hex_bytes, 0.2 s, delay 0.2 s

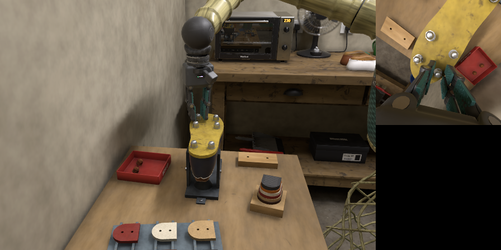R 25 361 887, 0 100 0, -98 0 -21, 24. Camera 535, -1 41 91, 100 2 0

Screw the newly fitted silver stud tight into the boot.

8007F68047FB7FD318C92
